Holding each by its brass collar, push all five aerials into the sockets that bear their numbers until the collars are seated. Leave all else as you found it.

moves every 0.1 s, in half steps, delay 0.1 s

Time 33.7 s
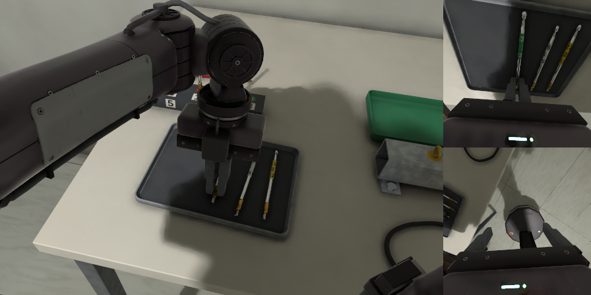C547 R530563252500600500543500410110e500529169 L499602324496598482598500479006e455530266

L504468518530500494500
L507468528534500493500
L511472534535500491500
L514476539535500491500
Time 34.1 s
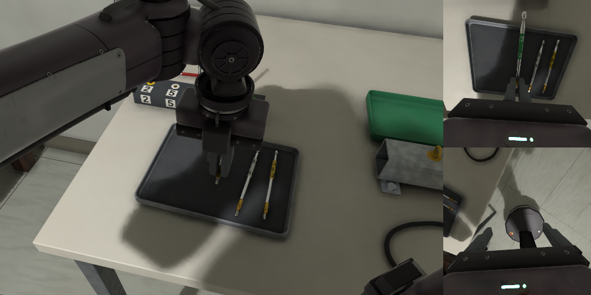C547 R530563252500600500543500410110e500529169 L500596330501600506598501479006e441530266

L513478541535500491500e422480544
L514478539535500491500
L515476540535500491500
L513478541535500491500
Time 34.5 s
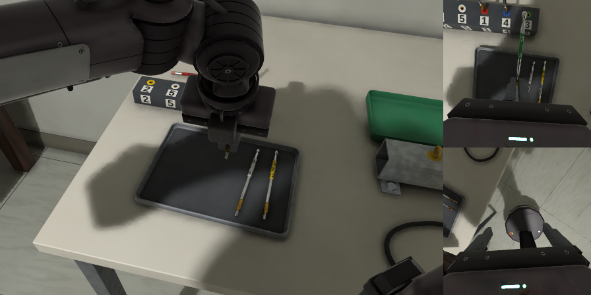C547 R530563252500600500543500410110e500529169 L504591340506594532598500479006e424524278

L513480541535500491500
L515484540537500492500
L515488541537500492500
L514490543535500491500
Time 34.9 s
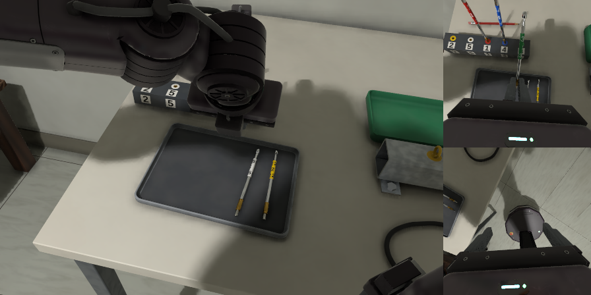C547 R530563252500600500543500410110e500529169 L507588349512582556598500479006e418513295

L514490543535500491500
L514490543537500492500
L512492543537500492500
L511494540536500494500
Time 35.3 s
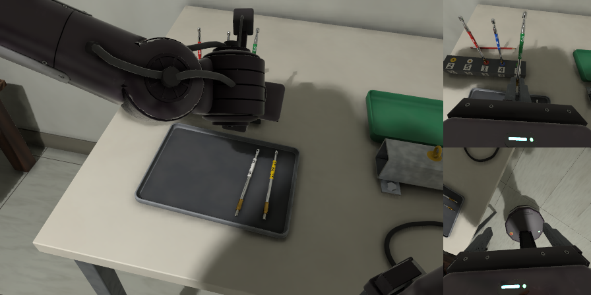C547 R530563252500600500543500410110e500529169 L510587359516563576598500479006e425507306

L511498540536500494500
L510504538535498491500
L509508535535498491500
L508512531532500493500
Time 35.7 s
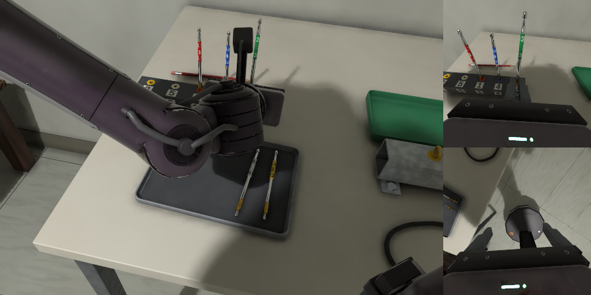C547 R530563252500600500543500410110e500529169 L513588369518540590598500480006e438512304

L506514525525500494500
L505512517518500496500
L502508507511500498500
L499506502
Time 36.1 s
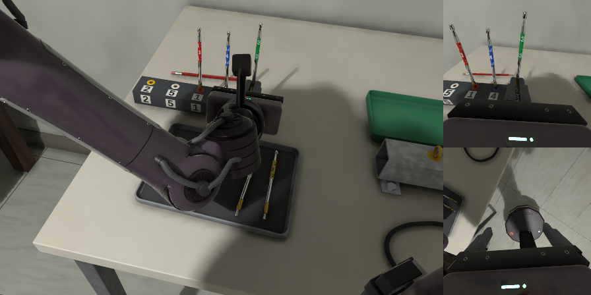C547 R530563252500600500543500410110e500529169 L514591374520525595598500480006e448518298

hold
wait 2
L499498497
hold
hold
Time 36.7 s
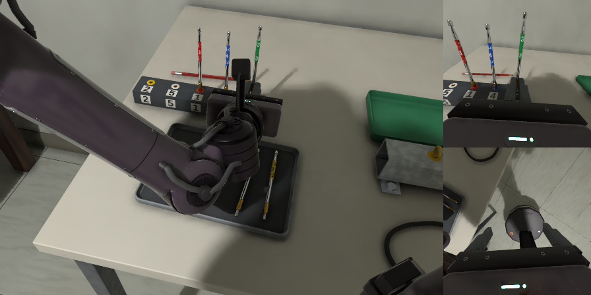C547 R530563252500600500543500410110e500529169 L514591374520525595598500480006e449518297

L499502497
L499508496
L499508496
L499506496
L499504497
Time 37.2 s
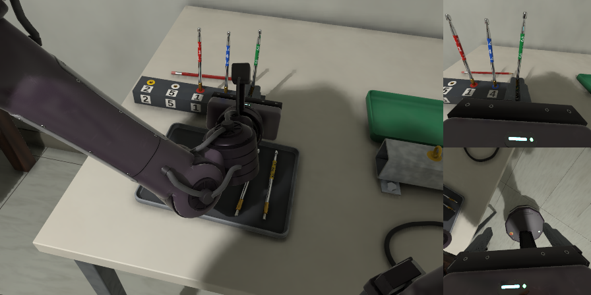C547 R530563252500600500543500410110e500529169 L514593374520525595598500480006e451519296

L499508497
hold
hold
hold
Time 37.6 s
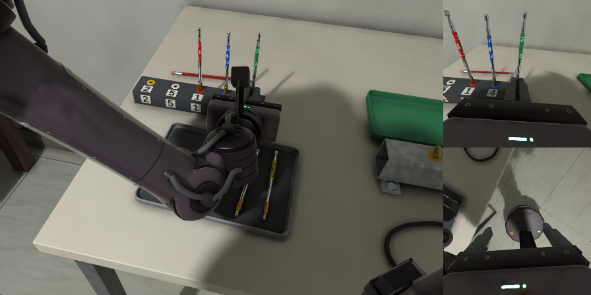C547 R530563252500600500543500410110e500529169 L514594374520524595598500480006e452519295

L499508496
L499512496
L498516495
L498520495
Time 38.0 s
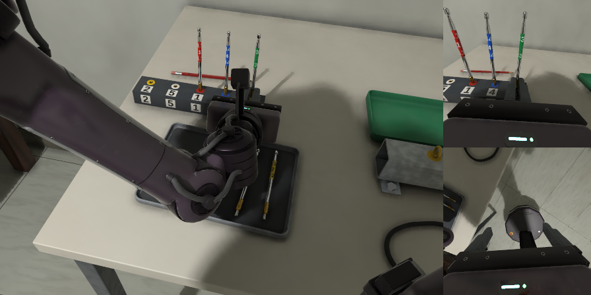C547 R530563251500600500543500410110e500529169 L514595374520524595598499480006e454520293

L499522496
L499514496
L499508496
L499500496
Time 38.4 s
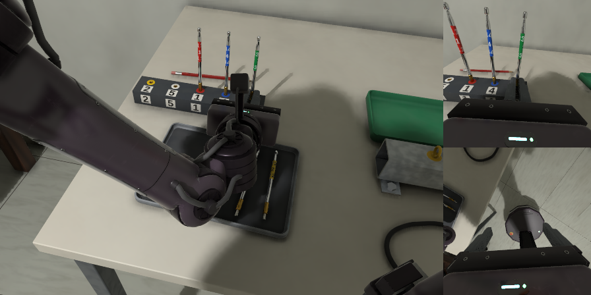C547 R530563251500600500543500410110e500529169 L514596374520523595598500480006e455520292

hold
hold
hold
hold
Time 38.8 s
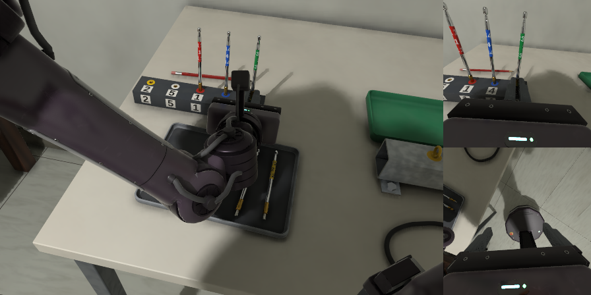C547 R530563252500600500543500410110e500529169 L514596374520525595598500480006e453520294

L499500496500500500513
hold
L499498496
hold
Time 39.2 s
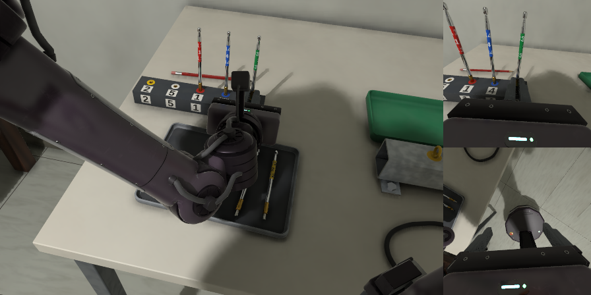C547 R530563252500600500543500410110e500529169 L514596374519525595598500480010e454520293

hold
hold
hold
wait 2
L496496492496500501500
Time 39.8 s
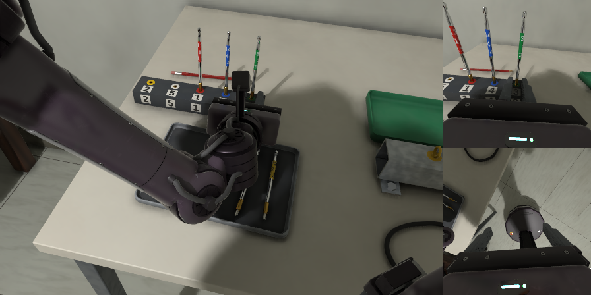C547 R530563252500600500543500410110e500529169 L514596374520525595598500480019e453520294

L495494485490500503500
L494488476483502505500
L493484468477502504500
L493484461470502506500
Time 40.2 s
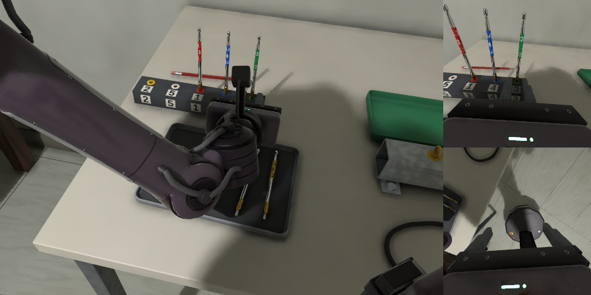C547 R530563252500600500543500410110e500529169 L513594370519535592598500479019e442516300

L495484456466502507500
L497484456463502508500
L498486459463502508500e447480506
L498484459463502508500
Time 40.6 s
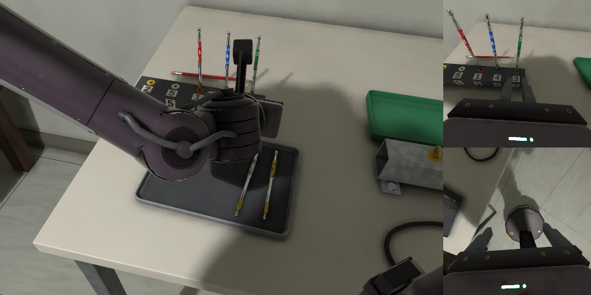C547 R530563252500600500543500410110e500529169 L512592361518558579597500478019e429509305

L496486458463502508500
L496486458463502508500
L497488456462502510500
L495494456462502510500
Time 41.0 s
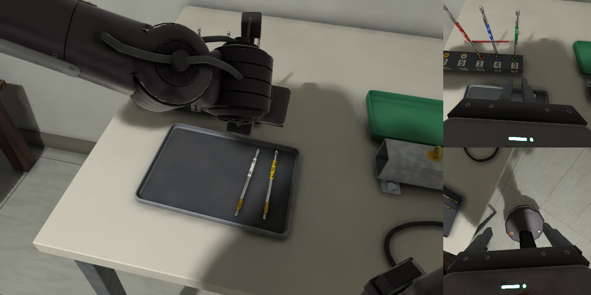C547 R530563252500600500543500410110e500529169 L512589352515579560597500476019e422512299

L494500453462502510500
L491508448462502510500
L493514444464502510500
L493518442464502510500
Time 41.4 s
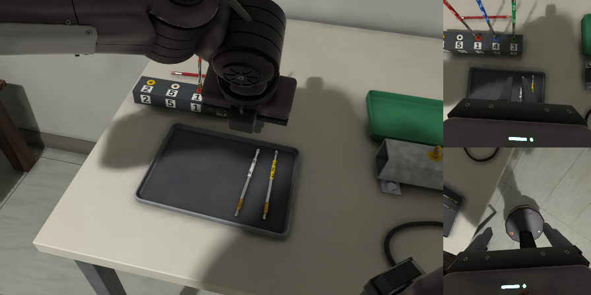C547 R530563252500600500543500410110e500529169 L510589342509593536597500474019e428523284

L495516443462502510500
L495516443462502510500
L494516445464502510500e594520447
L494516447464502510500
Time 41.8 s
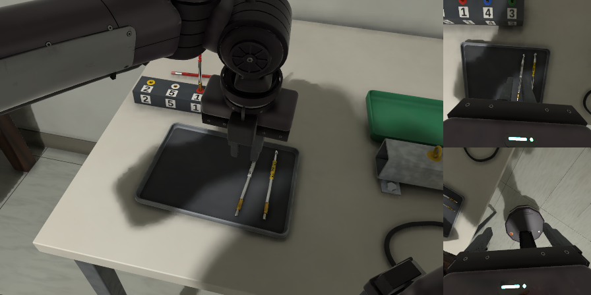C547 R530563252500600500543500410110e500529169 L509593330503600509596500473019e445529271

L495518449464504510500
L497516461469504510500
L498512470473502509500
L497508478480500508500
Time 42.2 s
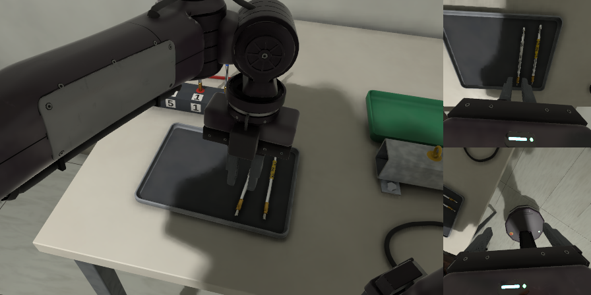C547 R530563252500600500543500410110e500529169 L508597321495599484596500471019e461529267

L499504485488500504500
L498500493495500502500
hold
L499498497500500500500
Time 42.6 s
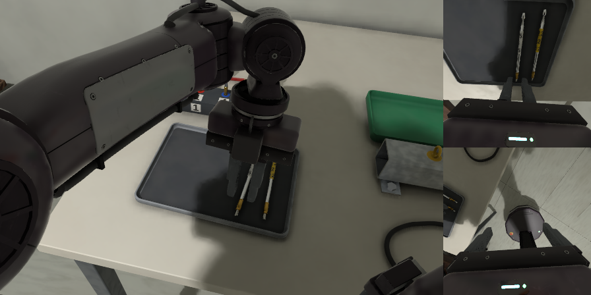C547 R530563252500600500543500410110e500529169 L508599319492597476596500471019e464528268

hold
L498500499
L498514499
L499526497
L499526497
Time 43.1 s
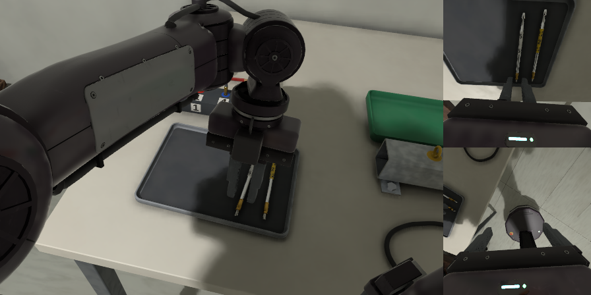C547 R530563252500600500543500410110e500529169 L508601319492597475596500470019e462528271

L498516499
L499506497
hold
hold
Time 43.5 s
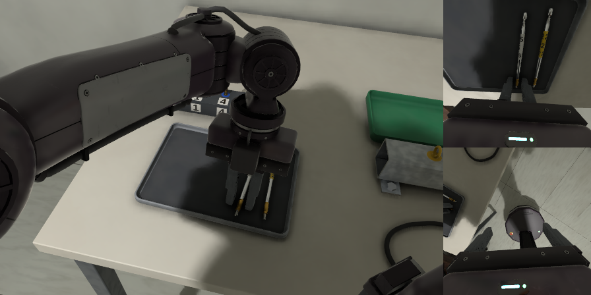C547 R530563252500600500543500410110e500529169 L508604319492597475596500471019e460528272

L499498497500500500481
hold
hold
L499498497
hold
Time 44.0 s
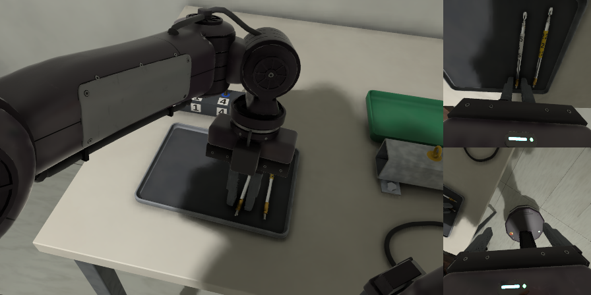C547 R530563252500600500543500410110e500529169 L508605319492597475596500471006e460528272

hold
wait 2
L498492499505500498500
L497486501510500497500
L494478504517498495500
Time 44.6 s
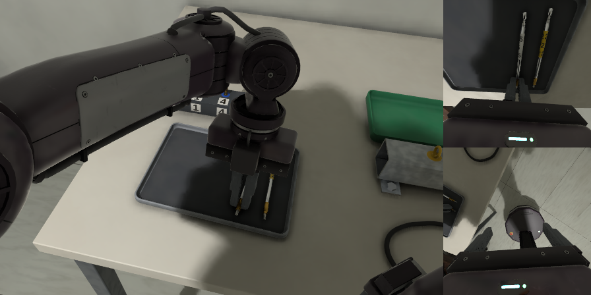C547 R530563252500600500543500410110e500529169 L508604319493597477596500471006e460528272

L491470514524498494500
L482468525529498491500
L476468536531498490500
L474472544533498491500
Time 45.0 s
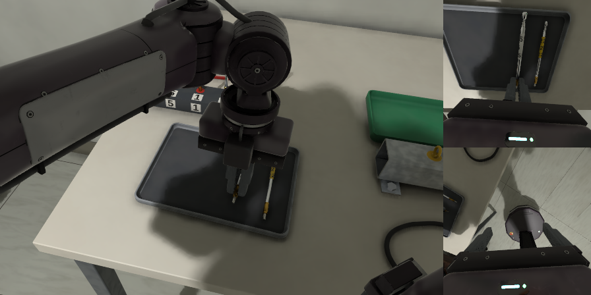C547 R530563252500600500543500410110e500529169 L505598324499600496596500472006e446530268

L470476549535498491500
L466478552536498490500
L466478552534498489500e393460542
L468478552534500489500e403450544
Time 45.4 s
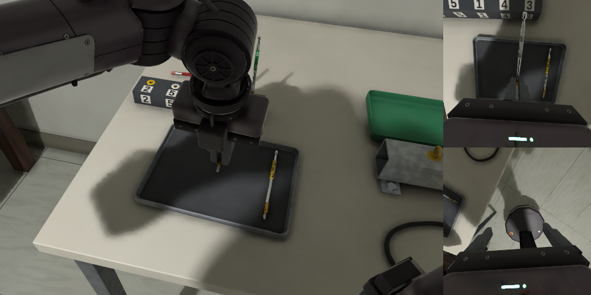C547 R530563252500600500543500410110e500529169 L498593335505597522597501474006e422524276

L468478552536500490500e411440551
L466480554536498490500e423434555
L463482555536498490500e438432554
L460486558537498492500
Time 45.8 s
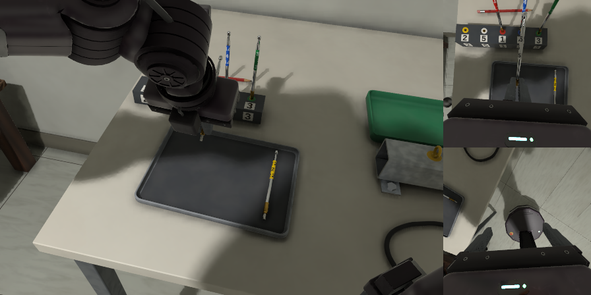C547 R530563252500600500543500410110e500529169 L491589347512588547597500475006e405510287

L460490558537498492500
L457490559535496491500
L457490559536496490500
L461492556538498490500e507494515
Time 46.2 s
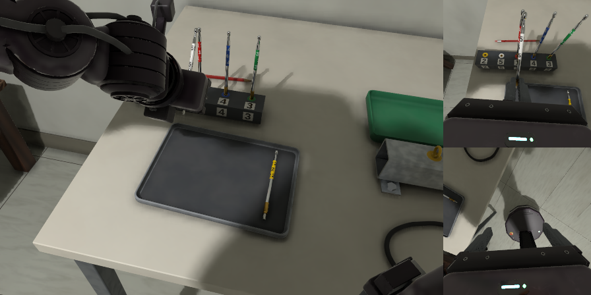C547 R530563252500600500543500410110e500529169 L484587359516574566597500476006e401501295

L468494554537498492500e516514504
L478498549537496492500
L486502546537496492500
L496506541535498491500
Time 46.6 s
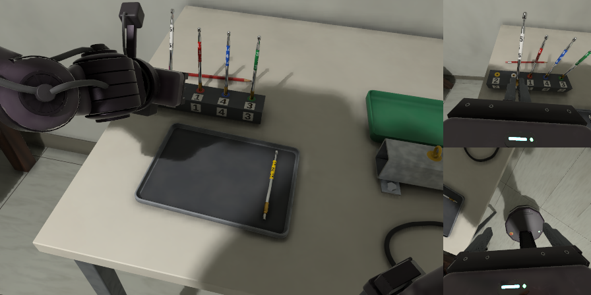C547 R530563252500600500543500410110e500530169 L476587372519549585598500478006e407505296

L505512534532498493500
L506514525525496494500
L505512517518498496500
L503508510511500498500
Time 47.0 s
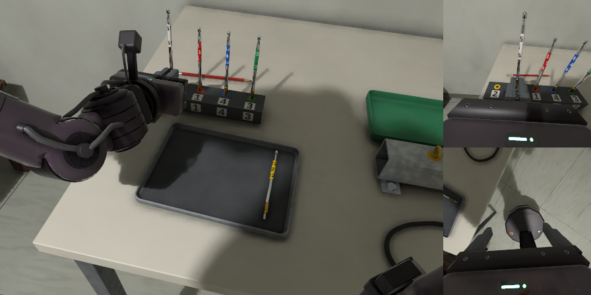C547 R530563252500600500543500410110e500530169 L477590380519529594598500480006e418516291

L501506503
hold
L499500497
hold
